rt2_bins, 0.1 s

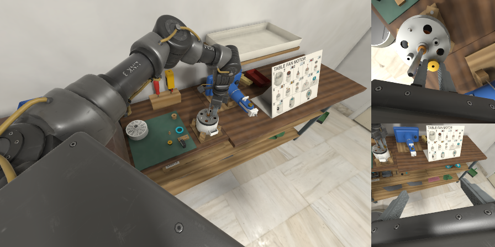R 450 -379 441, 72 42 -56, 66 -66 35, 110. L 640 201 144, 0 0 -100, 97 23 0, 22. Base. Head 33 52. Camera 113 41 713, 52 34 -79, 54 -84 0

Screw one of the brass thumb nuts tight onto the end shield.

0 128 128 128 128 128 128 0 128 128 128 128 128 88 255 128 128 128 128 128
